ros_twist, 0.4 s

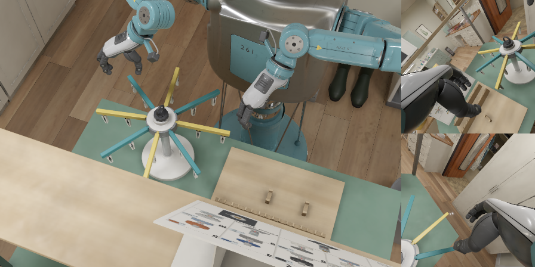R 430 -294 341, 1 0 -100, 30 -95 0, 62, tips 15 9 124, 21 85 125, 4 85 125. L 425 69 333, 0 0 -100, -94 34 0, 50, tips 15 -14 124, 21 -80 125, 4 -79 125. Base. Camera 1098 232 1400, -46 -21 -86, -38 92 -2

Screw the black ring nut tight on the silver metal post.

right_twist: {linear: {x: -0.002, y: -0.003, z: 0.000}, angular: {x: 0.00, y: 0.01, z: 0.01}}
right_gripper: {position: 0.062}
right_thumb: {thumb_x: 0.000, thumb_y: 0.000, thumb_z: 0.000}
right_index: {index_x: 0.000, index_y: 0.000, index_z: 0.000}
right_middle: {middle_x: 0.000, middle_y: 0.000, middle_z: 0.000}
left_twist: {linear: {x: 0.000, y: 0.000, z: 0.000}, angular: {x: 0.00, y: 0.00, z: 0.00}}
left_gripper: {position: 0.050}
left_thumb: {thumb_x: 0.000, thumb_y: 0.000, thumb_z: 0.000}
left_index: {index_x: 0.000, index_y: 0.000, index_z: 0.000}
left_middle: {middle_x: 0.000, middle_y: 0.000, middle_z: 0.000}
cmd_vel: {linear: {x: 0.000, y: 0.000}, angular: {z: 0.000}}
